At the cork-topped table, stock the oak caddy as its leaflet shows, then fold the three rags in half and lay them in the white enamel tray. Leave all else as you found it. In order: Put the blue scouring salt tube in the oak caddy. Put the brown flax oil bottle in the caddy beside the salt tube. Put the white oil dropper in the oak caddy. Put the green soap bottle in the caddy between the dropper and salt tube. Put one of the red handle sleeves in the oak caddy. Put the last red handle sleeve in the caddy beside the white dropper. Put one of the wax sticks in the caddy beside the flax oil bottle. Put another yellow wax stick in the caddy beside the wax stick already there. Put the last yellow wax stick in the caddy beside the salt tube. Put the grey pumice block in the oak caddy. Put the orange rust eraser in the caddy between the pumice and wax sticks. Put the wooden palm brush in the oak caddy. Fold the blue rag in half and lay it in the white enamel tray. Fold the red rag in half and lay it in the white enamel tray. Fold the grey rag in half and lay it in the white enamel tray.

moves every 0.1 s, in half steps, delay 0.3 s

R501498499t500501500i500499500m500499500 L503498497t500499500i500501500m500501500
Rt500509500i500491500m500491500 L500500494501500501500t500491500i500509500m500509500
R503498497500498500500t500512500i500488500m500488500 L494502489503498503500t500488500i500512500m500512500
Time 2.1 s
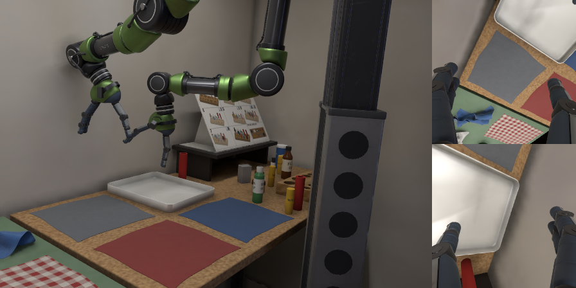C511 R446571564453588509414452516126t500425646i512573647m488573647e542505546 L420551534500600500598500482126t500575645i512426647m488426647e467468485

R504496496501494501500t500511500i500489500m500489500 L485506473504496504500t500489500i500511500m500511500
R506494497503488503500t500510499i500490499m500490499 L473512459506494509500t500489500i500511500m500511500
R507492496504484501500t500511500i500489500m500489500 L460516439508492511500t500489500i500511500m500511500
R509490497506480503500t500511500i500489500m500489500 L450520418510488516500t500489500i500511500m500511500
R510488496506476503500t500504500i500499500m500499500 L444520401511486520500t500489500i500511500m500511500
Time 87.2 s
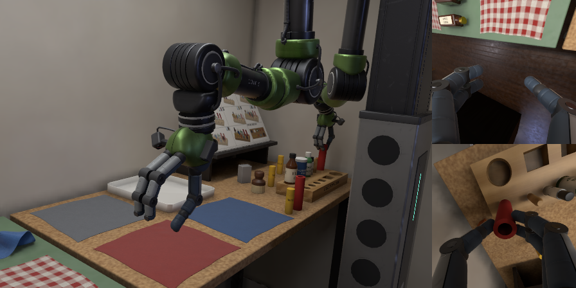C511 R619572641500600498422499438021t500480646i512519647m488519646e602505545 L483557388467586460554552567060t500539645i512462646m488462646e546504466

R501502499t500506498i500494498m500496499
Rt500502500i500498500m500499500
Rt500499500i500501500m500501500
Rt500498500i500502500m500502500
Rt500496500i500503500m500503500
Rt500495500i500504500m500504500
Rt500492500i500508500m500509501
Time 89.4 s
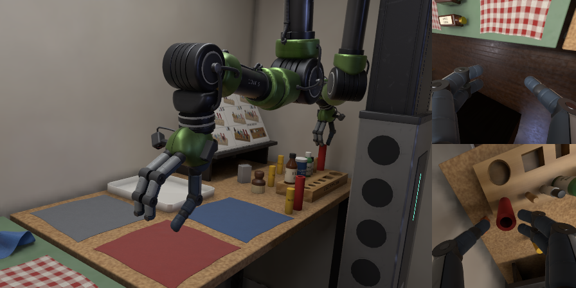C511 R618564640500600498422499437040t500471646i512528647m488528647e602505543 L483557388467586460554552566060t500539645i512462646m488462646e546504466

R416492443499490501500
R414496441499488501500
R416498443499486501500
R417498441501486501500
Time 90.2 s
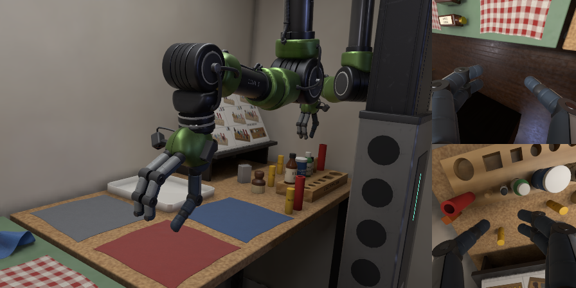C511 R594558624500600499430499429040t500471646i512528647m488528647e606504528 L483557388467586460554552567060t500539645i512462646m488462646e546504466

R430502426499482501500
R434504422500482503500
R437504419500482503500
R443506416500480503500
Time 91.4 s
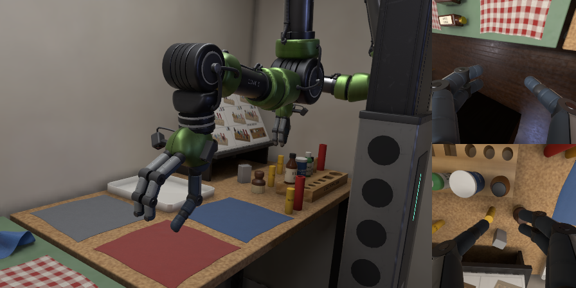C511 R563560585501600500455500411045t500468646i512530647m488530647e630500526 L483557388467586460554552567060t500539645i512462646m488462646e546504466

R460512405499484501500
R460512405499486501500
R460512405497486500500
R460510405497488500500
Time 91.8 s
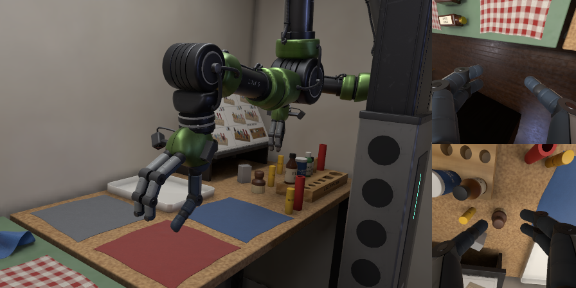C511 R557561569500600501464501407047t500467646i512532647m488532647e634499535 L483557388467586460554552567060t500539645i512462646m488462646e546504466

R461510406497488500500
R464508415
R470506429499492499500
R479504447
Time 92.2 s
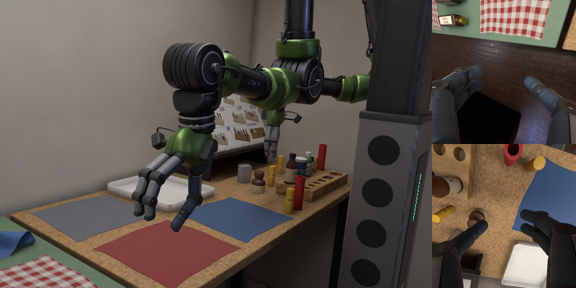C511 R549564552500600501472501404047t500467646i512532647m488532647e630501544 L483557388467586460554552567060t500539645i512462646m488462646e546504466

R486504466
R493502482499498501500
hold
hold
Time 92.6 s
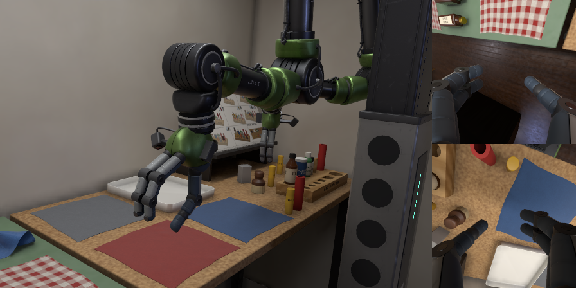C511 R546564543500600501475501403047t500467646i512532647m488532647e624502547 L483557388468586460554552567060t500539645i512462646m488462646e546504466

hold
hold
hold
hold
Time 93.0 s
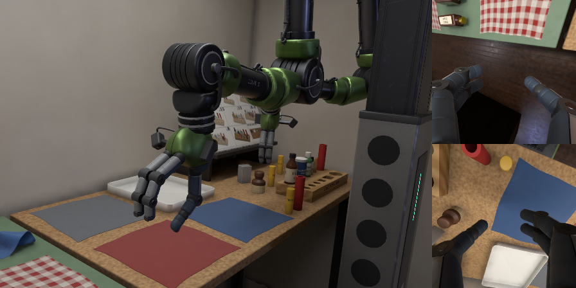C511 R545565541500600500475500403047t500467646i512532647m488532647e623502547 L483557388467586460554552567060t500539645i512462646m488462646e546504466

R501500501
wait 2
B497497500
B488489500
B477478500
B467469500
B462464499
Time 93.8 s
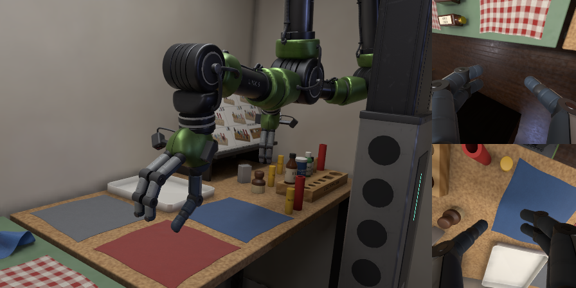C511 R547565542501600500475500403047t500467646i512532647m488532647e626502547 L486558389468586460554551567060t500539645i512462646m488462646e549504466

B463465499
B469471500
B480482500
hold
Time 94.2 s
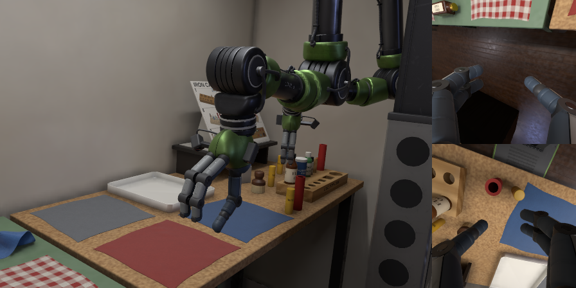C511 R569565544499600500475500403047t500467646i512532647m488532647e647502550 L507557391467585460554552567060t500539645i512462646m488462646e569504469

hold
hold
hold
hold
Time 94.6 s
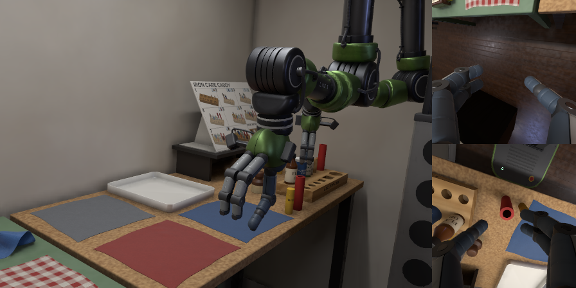C511 R575565545499600500475500403047t500467646i512532647m488532647e652503550 L513557392467585460554552566060t500539645i512462646m488462646e575504468

hold
hold
hold
hold
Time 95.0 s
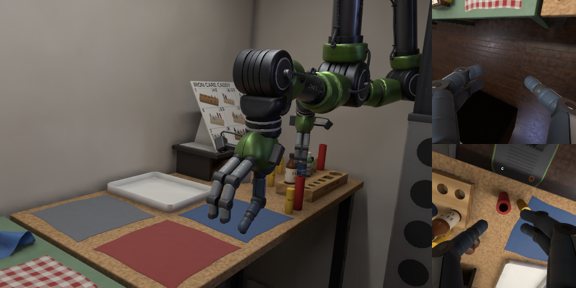C511 R574565545500600500475500403047t500467646i512532647m488532647e653502550 L512557392467586460554552566060t500539645i512462646m488462646e575504469

hold
hold
hold
hold
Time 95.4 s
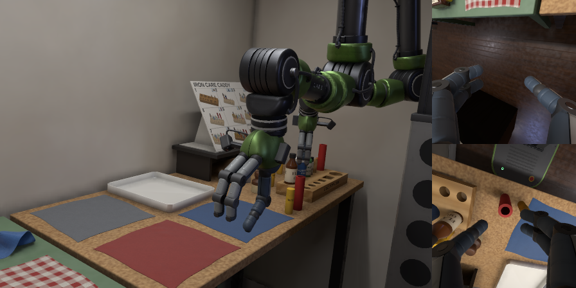C511 R574565545500600500475500403047t500467646i512532647m488532647e653502550 L512557392467586460554552566060t500539645i512462646m488462646e575504469

R504504501
R503512500
R500528500
R500542500
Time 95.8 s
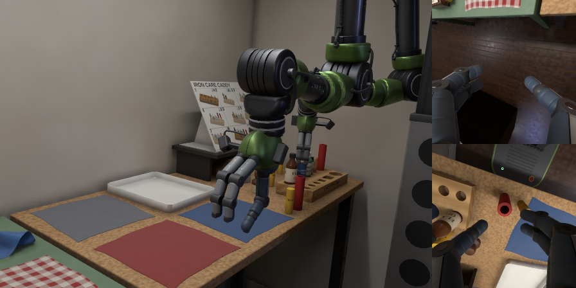C511 R574565545500600500475500403047t500467646i512532647m488532647e653502550 L512557392467586460554552566060t500539645i512462646m488462646e575504469

R500554500
R501560501
R503560500
R503556500
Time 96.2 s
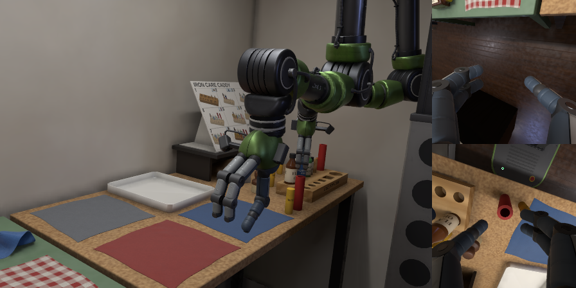C511 R574571545500600500475500403047t500467646i512532647m488532647e652503550 L512557392467586460554552566060t500539645i512462646m488462646e575504469

R503544500
R501530501
R501516501
hold
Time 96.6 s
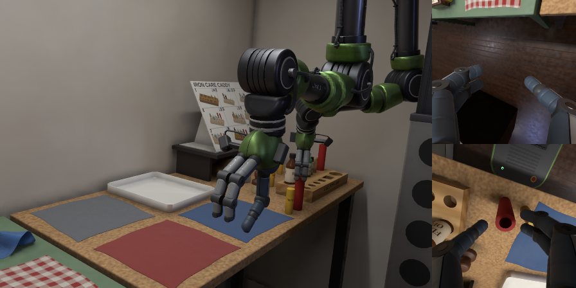C511 R574580545500600500475500403047t500467646i512532647m488532647e651503550 L512557392467586460554552566060t500539645i512462646m488462646e575504469

hold
Rt500505500i500495500m500496500
Rm500495500
Rt500506500i500495500m500495500
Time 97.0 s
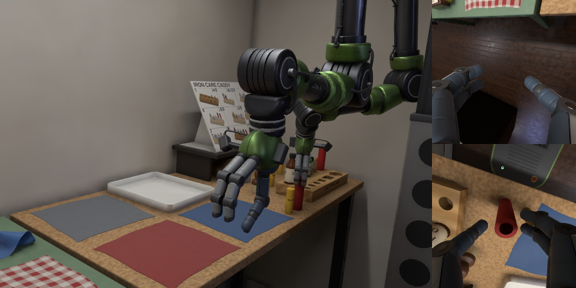C511 R574582545500600500475500403047t500467646i512532647m488532647e650503549 L512557392467586460554552566060t500539645i512462646m488462646e575504469

Rt500506500i500495500m500495500
Rt500506500i500495500m500495500
Rt500506500i500495500m500495500
Rt500506500i500495500m500495500
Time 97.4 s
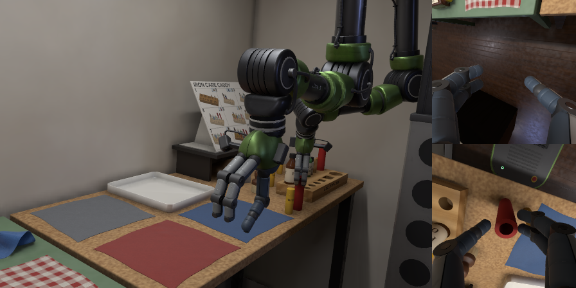C511 R574582545500600500475500403035t500474646i512526647m488526647e650503550 L512557392467586460554552566060t500539645i512462646m488462646e575504469

Rt500506500i500495500m500495500
Rt500501500i500499500m500495500
Rt500503499i500497499m500499500
Rt500507497i500494498m500496498
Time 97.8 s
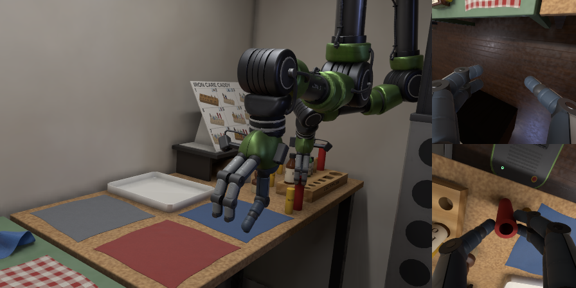C511 R574582545500600500475500403024t500480646i512521647m488521647e650503550 L512557392467586460554552566060t500539645i512462646m488462646e575504469

Rt500510496i500493498m500495498
Rt500509497
Ri500493498
hold
hold
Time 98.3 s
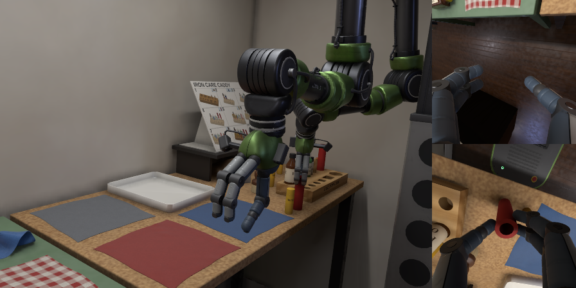C511 R574582545500600500475500403022t500481645i512521647m488520646e650503550 L512557392467586460554552566060t500539645i512462646m488462646e575504469

R501494499
R501486499
R501470499
R500454500
R500434503
R497418506
R491412514
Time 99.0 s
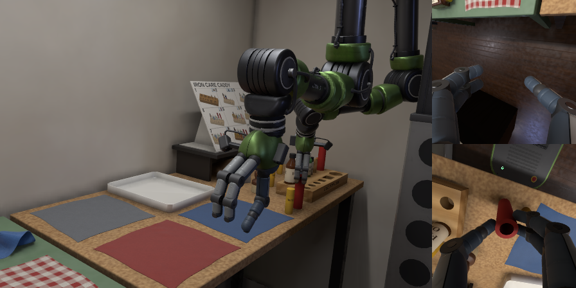C511 R574579545500600500475500403022t500481645i512521647m488520646e651503550 L512557392467586460554552566060t500539645i512462646m488462646e575504469

R483416525500502500500
R470428544500506500500t500509497i500492497m500493498
R458444558500510500500t500510497i500491497m500492498
R451460567500512500500i500490497
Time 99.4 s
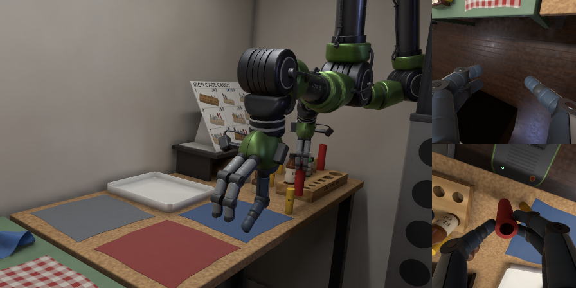C511 R573567546500600500475500403022t500481645i512521647m488520646e653503549 L512557392467586460554552566060t500539645i512462646m488462646e575504469

R448472573500514500500t500509497i500491498m500493498
R447478577500516500500t500508498i500492498m500494498
R447480580500516500500t500509497i500491497m500493498
R453482583500518500500t500510497
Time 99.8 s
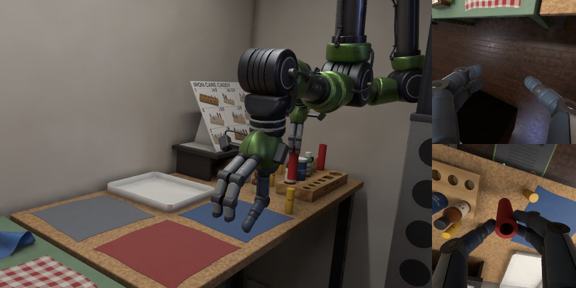C511 R567558555500600499470499405022t500481645i512521647m488520646e646504545 L512557392467586460554552566060t500539645i512462646m488462646e575504469

R460482585501520501500t500511496i500490497m500492497
R475484589503522500500
R489484592503524500500
R508488593500526500500
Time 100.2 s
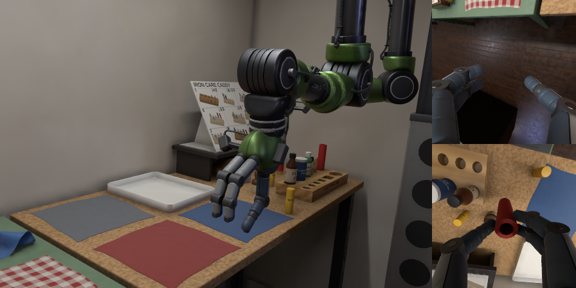C511 R558555568500600499461499408022t500481645i512521647m488520646e636505544 L512557392467586460554552566060t500539645i512462646m488462646e575504469

R522488591500526500500
R539492585500526500500
R549492581501524501500
R556494580501524501500
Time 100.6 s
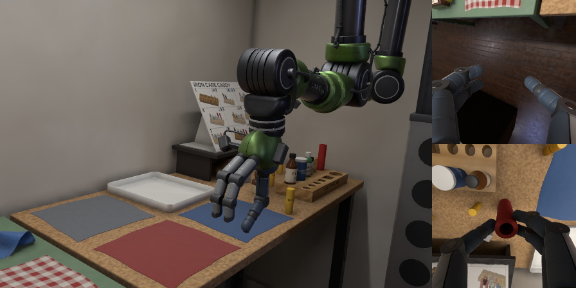C511 R556552583500600499449499414021t500482645i512521647m488520646e629505545 L512557392467586460554552566060t500539645i512462646m488462646e575504469

R560496578503522500500
R560496578501522499500
R560496575501522499500
R560496575500522500500
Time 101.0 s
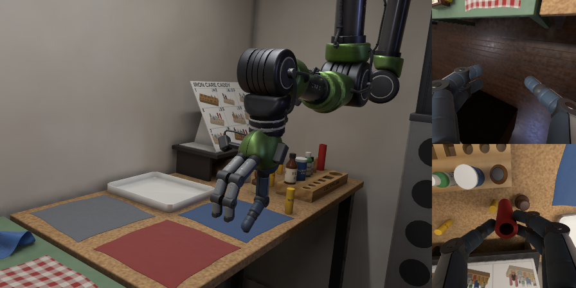C511 R563551597499600498438498422021t500482645i512521647m488520646e630505545 L512557392467586460554552566060t500539645i512462646m488462646e575504469

R560496575500522500500
R562496577500522500500
R562494577501522499500
R560494575501522499500
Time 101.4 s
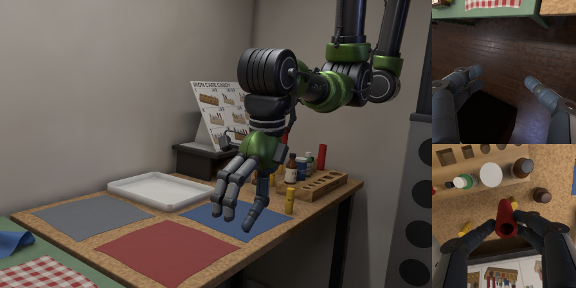C511 R572551609499600498429498430021t500482645i512521647m488520646e629505546 L512557392467586460554552566060t500539645i512462646m488462646e575504469

R560494575503520500500
R564496571500520500500
R572496564500520500500
R579496546500520500500
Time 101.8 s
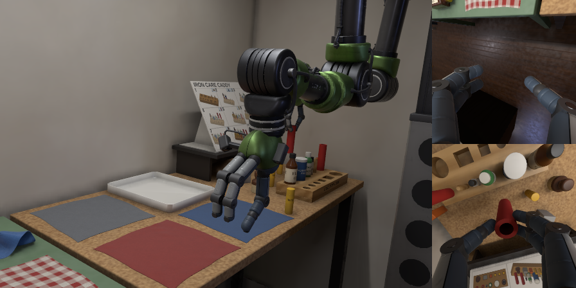C511 R582550622499600498420498439021t500482645i512521647m488520646e626505550 L512557392467586460554552566060t500539645i512462646m488462646e575504469

R586498522501518499500
R589498494501516499500
R588500472501514499500t500507498i500493498m500495499
R571508467500512500500
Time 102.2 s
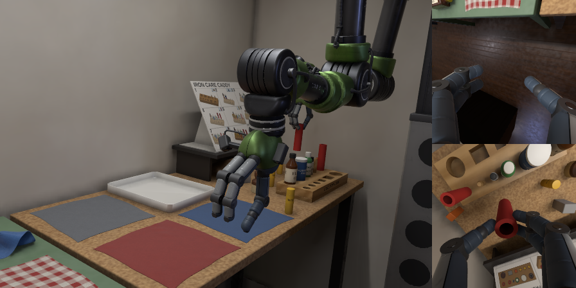C511 R593550632498600498414497449021t500482645i512521647m488520646e626505552 L512557392467586460554552566060t500539645i512462646m488462646e575504469

R554520469500508500500
R531524480
R516522490501502499500
R506514497
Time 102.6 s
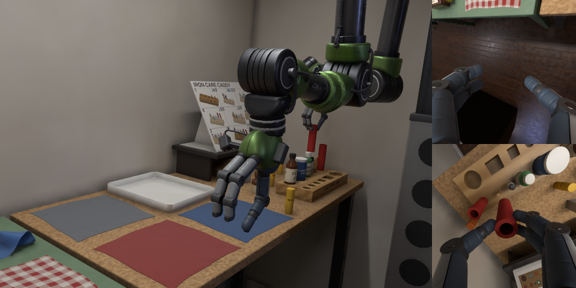C511 R607551629498600498410497456022t500481645i512521647m488520646e631505545 L512557392467586460554552566060t500539645i512462646m488462646e575504469

hold
hold
hold
hold
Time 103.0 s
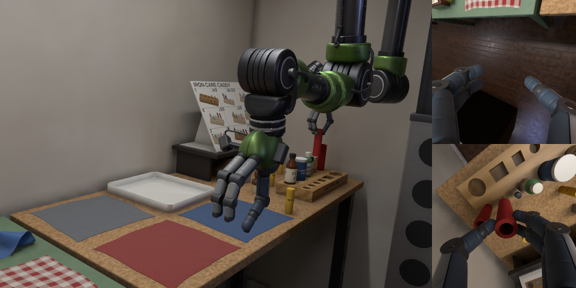C511 R609554628498600499410498457022t500481645i512521647m488520646e632505543 L512557392467586460554552566060t500539645i512462646m488462646e575504469

hold
hold
R500500497
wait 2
R501498499
hold
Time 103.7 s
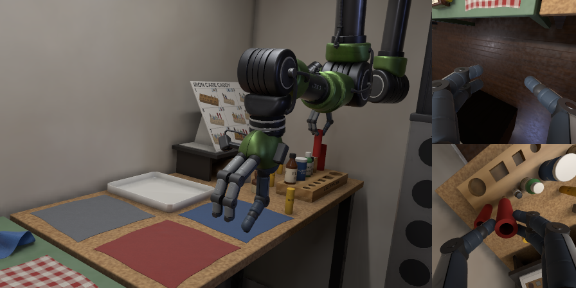C511 R609555627499600499410498457022t500481645i512521647m488520646e632505543 L512557392467586460554552566060t500539645i512462646m488462646e575504469

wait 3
R501500499
R501502499
R501504499501500499500
R501504499
R501506499
R501508499
R501510499
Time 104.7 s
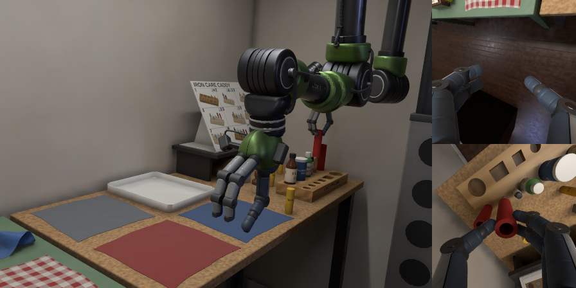C511 R609555627499600499410499457022t500481645i512521647m488520646e632505543 L512557392467586460554552566060t500539645i512462646m488462646e575504469

R501512499
R501512499
R501512499
R501512499
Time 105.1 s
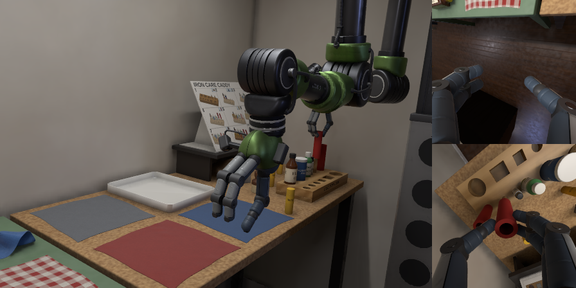C511 R609556627499600499410499457022t500481645i512521647m488520646e632505543 L512557392467586460554552566060t500539645i512462646m488462646e575504469

R501512499
R501512499
R501512499
R501512499
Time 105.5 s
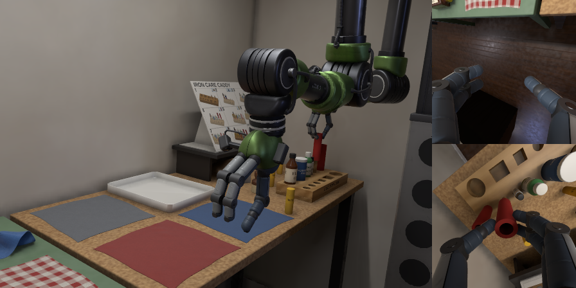C511 R609559627499600500410499457022t500481645i512521647m488520646e632505543 L512557392467586460554552566060t500539645i512462646m488462646e575504469

R500514500
R500514500
R500512500
R501512499
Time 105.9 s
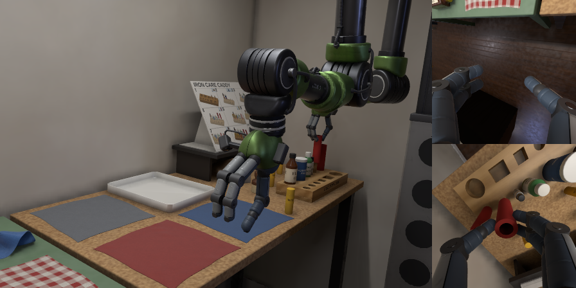C511 R609561627499600500410499457022t500481645i512521647m488520646e632505543 L512557392467586460554552566060t500539645i512462646m488462646e575504469

R501512499
R501512499
R501512499
R501512499
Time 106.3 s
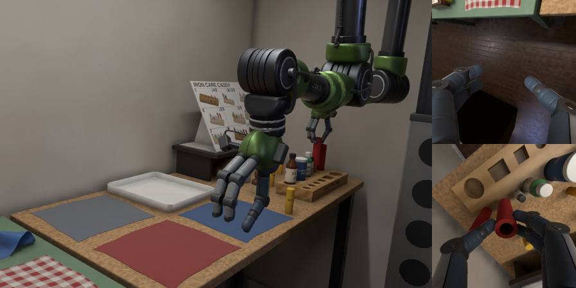C511 R609563628499600500410499457022t500481645i512521647m488520646e632505543 L512557392467586460554552566060t500539645i512462646m488462646e575504469

R501512499
R501512499
R501514499
R501514499
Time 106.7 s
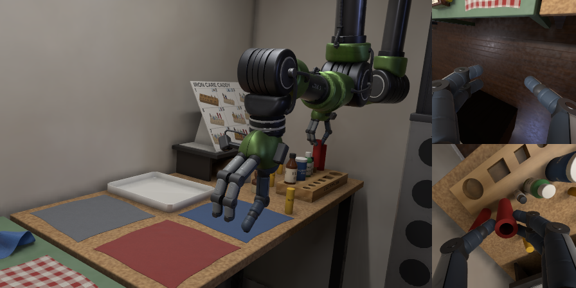C511 R609565627499600500410499457022t500481645i512521647m488520646e632505543 L512557392467586460554552566060t500539645i512462646m488462646e575504469

R501512499
R501512499
R501512499
R501512499
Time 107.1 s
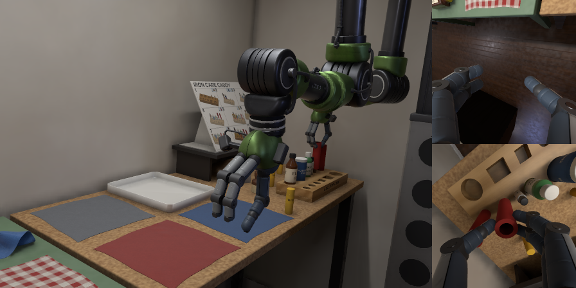C511 R609568627499600499410499457022t500481645i512521647m488520646e632505543 L512557392467586460554552566060t500539645i512462646m488462646e575504469

R500510500
R500508500
R501508499
R501506499
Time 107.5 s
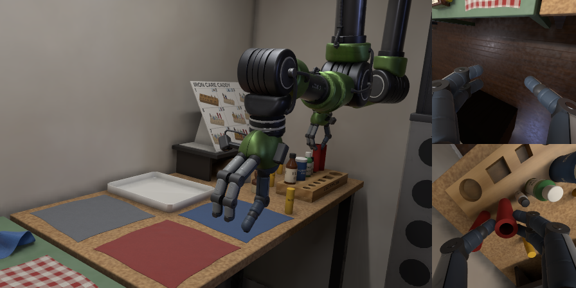C511 R609570627499600500410499457022t500481645i512521647m488520646e632505543 L512557392467586460554552566060t500539645i512462646m488462646e575504469

R501506499
hold
hold
hold
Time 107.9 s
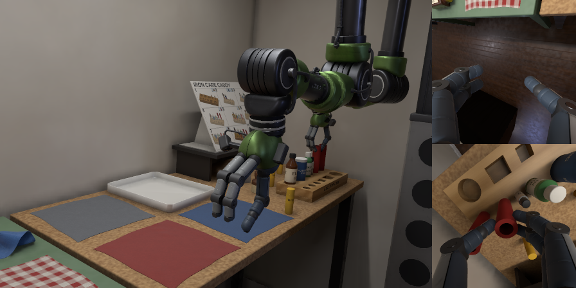C511 R609571627499600499410499457022t500481645i512521647m488520646e632505543 L512557392467586460554552566060t500539645i512462646m488462646e575504469

Rt500503499i500496499m500497499
Rt500501500i500499500m500499500
Rt500499500i500502500m500502500
Rt500497500i500503500m500503500
Rt500496500i500504500m500504500
Rt500491500i500507500m500507500
Rt500493500i500505500m500505500
hold
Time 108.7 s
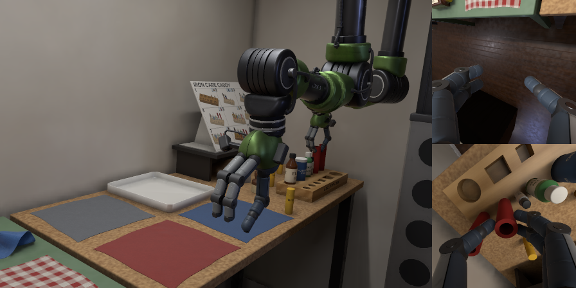C511 R609572627499600500410499457028t500478646i512524647m488523647e632505543 L512557392467586460554552566060t500539645i512462646m488462646e575504469

hold
hold
hold
hold
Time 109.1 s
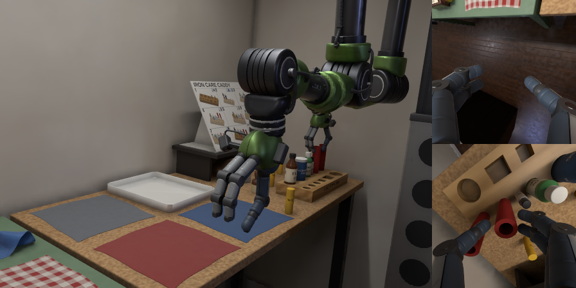C511 R609572627499600500410499457040t500471646i512529647m488528647e632505543 L512557392467586460554552566060t500539645i512462646m488462646e575504469

R503494500i500499500
R503486500
R501472499
R500458500
R490444507500498500500
R480438517500494500500
R462454532500486500500
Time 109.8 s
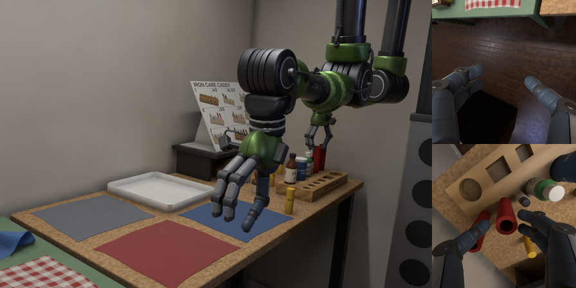C511 R609568628499600500410499457040t500471646i512528647m488528647e632505543 L512557392467586460554552566060t500539645i512462646m488462646e575504469

R447476546500478500500
R439496555500470500500
R433504560500466500500
R433506560501462501500
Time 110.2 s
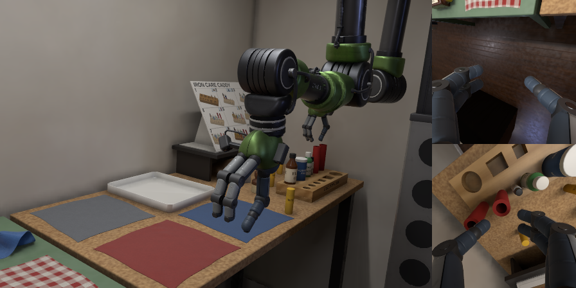C511 R604560632499600500413499451040t500471646i512528647m488528647e630505547 L512557392467586460554552566060t500539645i512462646m488462646e575504469

R433508557501460501500
R434510556501460501500
R436516555503460500500
R439528552501464499500
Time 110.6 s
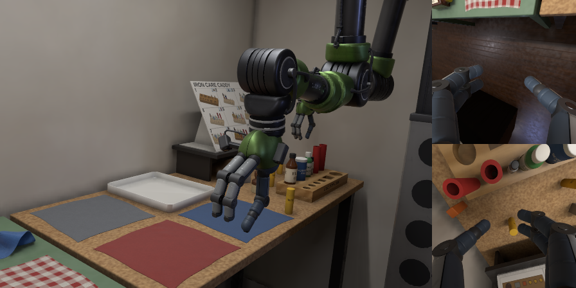C511 R593561642499600499424499435040t500471646i512528647m488528647e624504556 L512557392467586460554552566060t500539645i512462646m488462646e575504469

R444544546501470499500
R456558538501480501500
R469572528
R481580515
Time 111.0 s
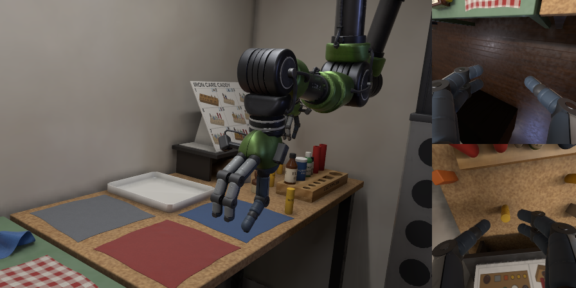C511 R582566650501600500440500420040t500471646i512528647m488528647e618502564 L512557392467586460554552566060t500539645i512462646m488462646e575504469

R491584506501498501500
R497576500
R501564499
R501546499
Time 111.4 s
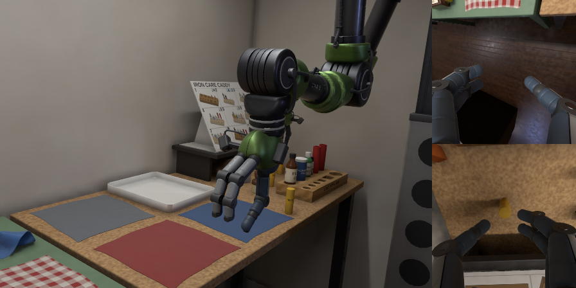C511 R578578654500600500443500418040t500471646i512528647m488528647e614500570 L512557392467586460554552566060t500539645i512462646m488462646e575504469

R501530499
R501516499
hold
hold
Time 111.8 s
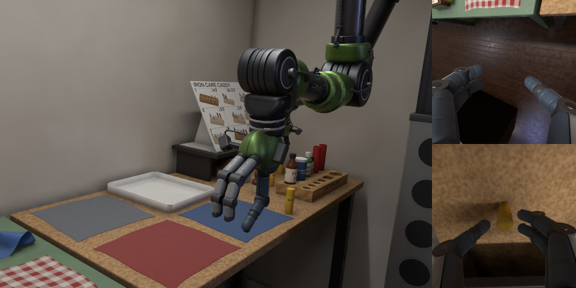C511 R578588654500600500444500417040t500471646i512528647m488528647e612499573 L512557392467586460554552566060t500539645i512462646m488462646e575504469

Rt500505500i500495500m500496500
Rt500506500i500494500m500495500
Rt500506500i500494500m500495500
Rt500506500i500494500m500495500
